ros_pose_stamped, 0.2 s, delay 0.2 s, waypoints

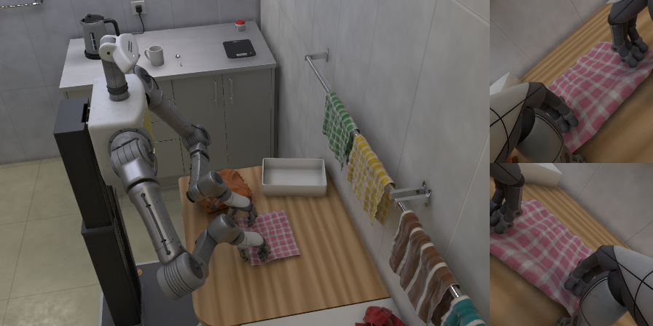R 434 -273 17, 1 -1 -100, 99 14 1, 40, tips 14 22 134, 25 78 135, 7 78 135, -11 80 131. L 424 -102 17, 1 0 -100, -99 14 -1, 41, tips 14 -22 134, 25 -79 135, 6 -79 135, -12 -79 131. Base. Camera 240 -1406 1400, 12 76 -63, 98 -18 -3
right_pose: {position: {x: 0.4339, y: -0.2730, z: 0.0172}, orientation: {x: 0.655, y: 0.755, z: -0.001, w: 0.006}}
right_gripper: {position: 0.0396}
right_thumb: {thumb_x: 0.0139, thumb_y: 0.0222, thumb_z: 0.1342}
right_index: {index_x: 0.0250, index_y: 0.0780, index_z: 0.1351}
right_middle: {middle_x: 0.0066, middle_y: 0.0779, middle_z: 0.1355}
right_ring: {ring_x: -0.0111, ring_y: 0.0796, ring_z: 0.1315}
left_pose: {position: {x: 0.4236, y: -0.1019, z: 0.0172}, orientation: {x: -0.654, y: 0.756, z: -0.003, w: 0.001}}
left_gripper: {position: 0.0405}
left_thumb: {thumb_x: 0.0139, thumb_y: -0.0220, thumb_z: 0.1341}
left_index: {index_x: 0.0248, index_y: -0.0787, index_z: 0.1354}
left_middle: {middle_x: 0.0061, middle_y: -0.0786, middle_z: 0.1354}
left_ring: {ring_x: -0.0117, ring_y: -0.0792, ring_z: 0.1312}
base: {forward: 0.0000, left: 0.0000, turn_left: 0.000}

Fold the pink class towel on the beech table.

right_pose: {position: {x: 0.4388, y: -0.2723, z: 0.0440}, orientation: {x: 0.656, y: 0.755, z: 0.000, w: 0.001}}
right_gripper: {position: 0.0280}
right_thumb: {thumb_x: 0.0149, thumb_y: 0.0321, thumb_z: 0.1327}
right_index: {index_x: 0.0244, index_y: 0.0727, index_z: 0.1346}
right_middle: {middle_x: 0.0066, middle_y: 0.0720, middle_z: 0.1350}
right_ring: {ring_x: -0.0111, ring_y: 0.0705, ring_z: 0.1314}
left_pose: {position: {x: 0.4293, y: -0.1005, z: 0.0446}, orientation: {x: -0.658, y: 0.753, z: -0.003, w: 0.001}}
left_gripper: {position: 0.0284}
left_thumb: {thumb_x: 0.0152, thumb_y: -0.0318, thumb_z: 0.1331}
left_index: {index_x: 0.0243, index_y: -0.0715, index_z: 0.1349}
left_middle: {middle_x: 0.0061, middle_y: -0.0742, middle_z: 0.1354}
left_ring: {ring_x: -0.0117, ring_y: -0.0706, ring_z: 0.1312}
base: {forward: -0.0005, left: 0.0000, turn_left: -0.001}
